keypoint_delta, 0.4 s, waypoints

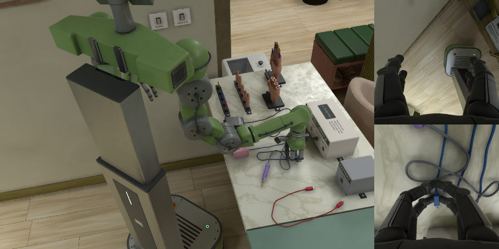R 336 1212 982, -2 100 0, -10 0 100, 0, tips 19 -6 146, 18 3 146, -18 11 146, -18 -12 146. L -358 1124 1420, 0 100 0, 80 0 -60, 126, tips 18 74 147, 18 -74 147, -18 -74 147, -18 74 147. Base. Camera 1227, -8 70 71, 99 11 0

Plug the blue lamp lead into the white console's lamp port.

R500481505501500500501499500t500528481i500461468m500461472r500539472 L500500500 B500500500
